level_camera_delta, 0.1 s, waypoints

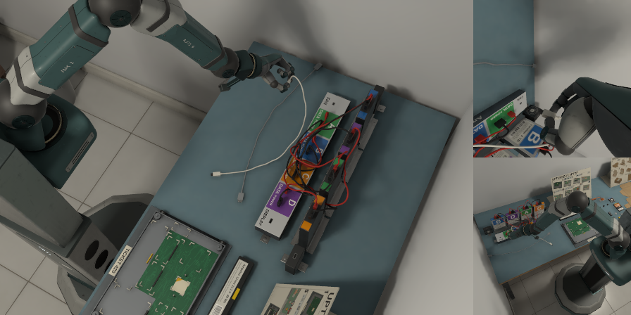R 61 1239 836, 69 63 -35, 36 13 93, 1, tips 18 34 106, 18 57 108, 7 45 63. Base. Camera 1431, -7 89 45, 100 7 0

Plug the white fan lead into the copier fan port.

R500500499500501500499t500504498i501496498m500499499 B609500500
